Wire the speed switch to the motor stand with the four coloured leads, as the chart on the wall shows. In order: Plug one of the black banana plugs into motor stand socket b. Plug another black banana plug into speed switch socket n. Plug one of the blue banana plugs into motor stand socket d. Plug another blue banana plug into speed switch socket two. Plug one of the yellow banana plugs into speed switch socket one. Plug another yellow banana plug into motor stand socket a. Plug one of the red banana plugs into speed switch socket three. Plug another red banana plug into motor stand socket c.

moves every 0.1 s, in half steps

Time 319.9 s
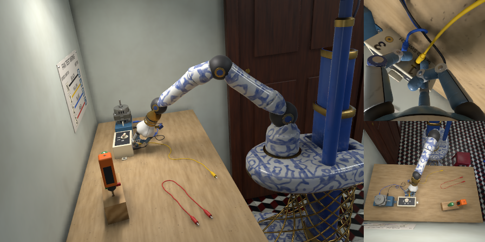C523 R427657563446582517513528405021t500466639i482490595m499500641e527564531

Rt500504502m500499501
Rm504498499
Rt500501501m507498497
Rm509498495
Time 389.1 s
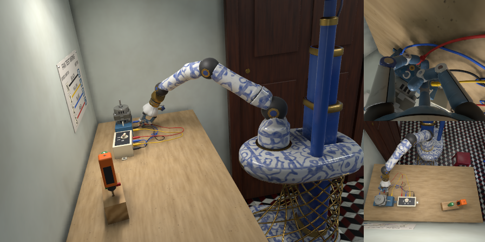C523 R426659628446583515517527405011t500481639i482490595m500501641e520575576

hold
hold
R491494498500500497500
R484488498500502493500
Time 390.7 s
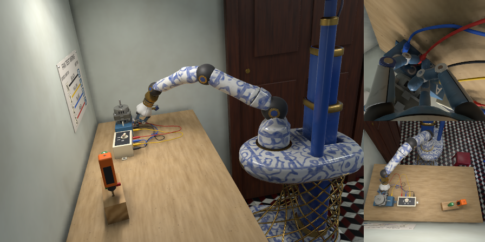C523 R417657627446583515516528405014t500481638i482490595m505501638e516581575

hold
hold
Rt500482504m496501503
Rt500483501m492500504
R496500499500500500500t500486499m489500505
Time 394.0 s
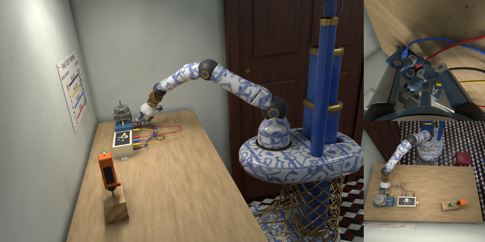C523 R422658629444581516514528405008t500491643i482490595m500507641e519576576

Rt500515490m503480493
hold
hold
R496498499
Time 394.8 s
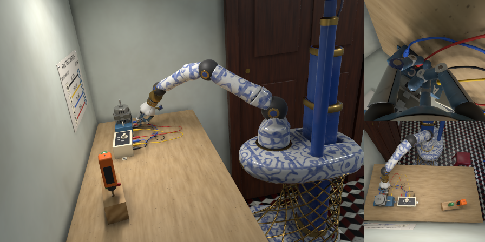C523 R422657629444582516514528405008t500490643i482490595m501506641e519576576

R490500497
R489500494
R489500494
hold
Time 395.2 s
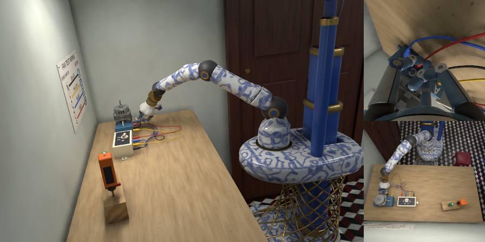C523 R421656629444582516514528405008t500490643i482490595m503506641e519577576

hold
R491502495
R489502494
R488500493
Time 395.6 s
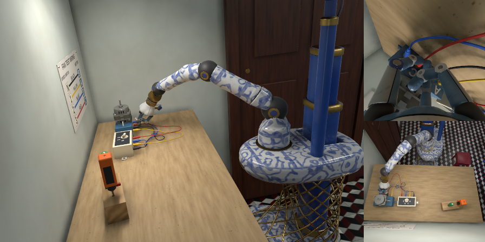C523 R421657629444582516513528405008t500490643i482490595m503506640e518578576

R486500492
R483502492
R483502492
R488502493
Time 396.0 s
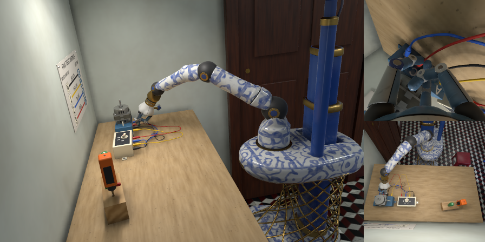C523 R420656629445582516513528405008t500490643i482490595m503506640e518578576

R488502493499498502500
hold
hold
R495502494
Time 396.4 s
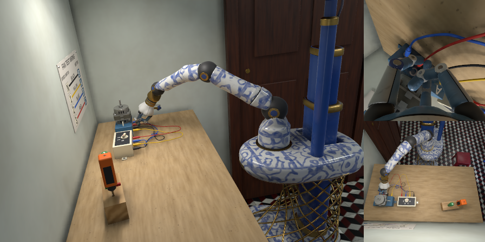C523 R420656629444581516513528405008t500490643i482490595m503506640e518578576

R500502493
R505502494
R505502494
R505504494
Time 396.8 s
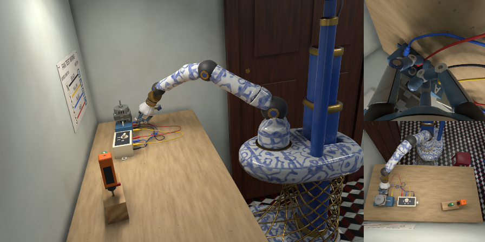C523 R420656628444581516514528405008t500489643i482490595m502505641e519577576

hold
hold
hold
Rt500485499m499490497
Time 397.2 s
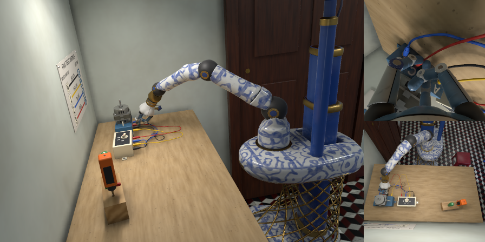C523 R421657628444581516514528405008t500489644i482490595m501505641e519577576

Rt500485500m499486495
Rt500486499m499484493
R500498503t500486498
Rt500485498m501492496
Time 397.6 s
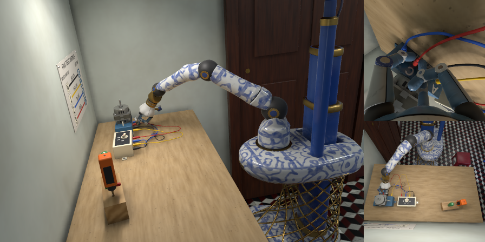C523 R421657627444582515515527405021t500469642i482490595m499495638e519577576

Rt500491500m502496498
Rt500498501m503500499
Rm504503500
Rt500501501m505505501
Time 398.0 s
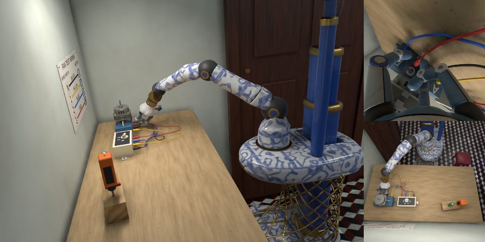C523 R421657628444581515514527405023t500463642i482490595m502499639e519577576

Rm504505501
Rm501504501
Rm498500501
R501498498m496497500
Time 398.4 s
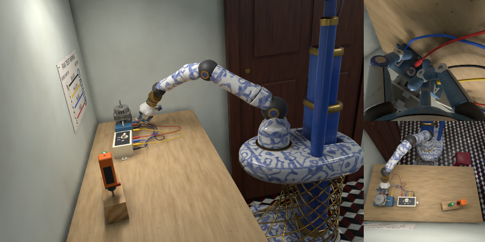C523 R421657628444581515514528405025t500463643i482490595m503503641e519577576

R519480495501500498500t500502499
R541458489500502497500m497496499
R555442481501504496500m499498499
R558440477500506493500t500502500e537440455
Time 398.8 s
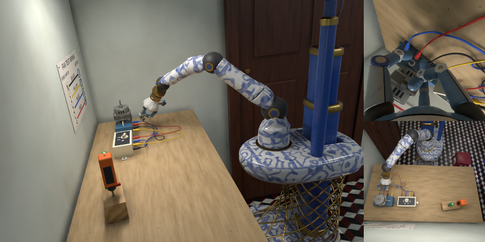C523 R429648625445582517513528405022t500465642i482490595m500499640e524568573

R556440473502506491500m500501500e533446450
R554440473500506490500
R537456481500504493500t500501499
R515482491
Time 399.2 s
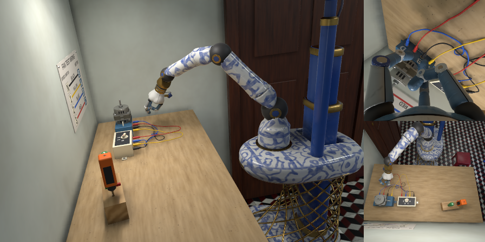C523 R439638621450584519511528405020t500467642i482490595m500500640e532558564

hold
hold
R520472487501504496500t500496502i505502513m491505504
R537446478500506493500t500482505i540523547m457525507
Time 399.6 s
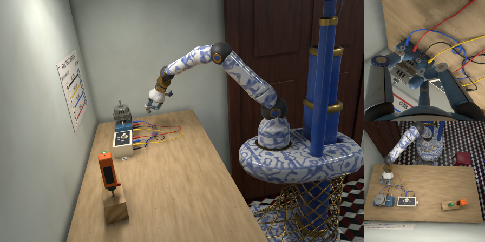C523 R441634619452585520510528405023t500465643i484491603m496502642e533556562

R538434476502506494500t500476505i558533549m453527507
R524446485501504496500t500476503i563537534m457525503
R512466491t500480501i549529510m471517499
R504486498500500497500t500482500i533519501m479512499
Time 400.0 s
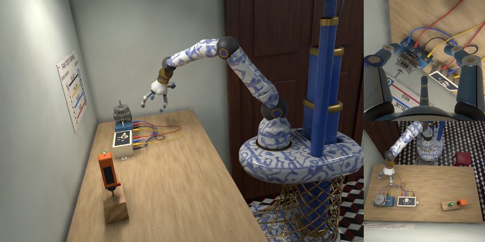C523 R446625616454586522508528404109t500435648i551530648m445531648e539551557

Rt500483499i523513499m483510499
Ri515508499m487508499
Rt500493500
Rt500496500
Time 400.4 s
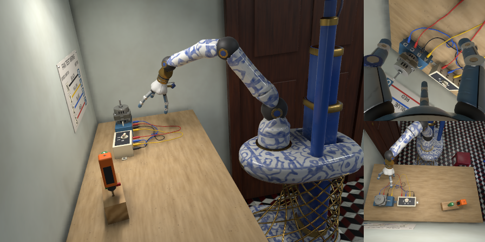C523 R446625617455587522509528404142t500420647i571541647m429541647e539551557

hold
hold
hold
hold
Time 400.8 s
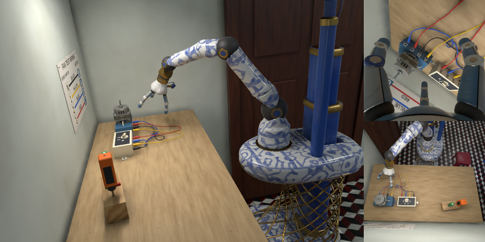C523 R446625617455587522509528404142t500418647i571541647m429541646e539551557

hold
hold
hold
hold
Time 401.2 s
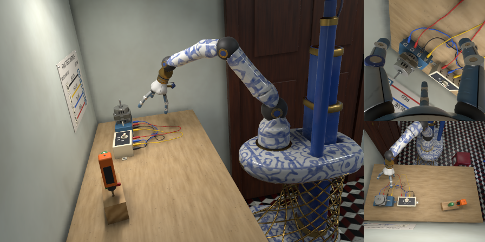C523 R446625617455587522509528404142t500418647i571541647m429541646e539551557

done
